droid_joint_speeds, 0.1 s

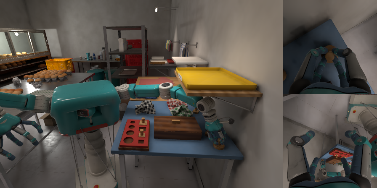R joints 130 76 -100 89 -42 80 81, 497 -239 211, 7 42 -91, -72 65 24, 100, tips 0 -57 123, 56 0 123, 0 56 123, -56 0 123. L joints 90 71 -80 46 -92 67 -17, 659 601 38, 38 24 -89, 91 -29 31, 19, tips 0 16 124, 16 0 125, 0 -16 124, -16 0 124. Torso joints 245. Base. Camera 1055 -24 567, -85 37 -38, 41 91 -2

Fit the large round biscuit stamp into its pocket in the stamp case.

[0.00, 0.00, 0.00, 0.00, 0.00, 0.00, 0.00, 0.21, 0.000, 0.000, 0.000, 0.000, 0.000, 0.000, 0.000, 0.000, 0.000, 0.000, 0.000, 0.000, 0.00, 0.01, 0.00, 0.02, 0.00, 0.00, 0.01, 0.99, 0.000, -0.050, -0.030, -0.069, 0.000, -0.043, 0.000, 0.071, -0.045, 0.076, 0.000, -0.045, 0.000, 0.000, 0.000, 0.00]
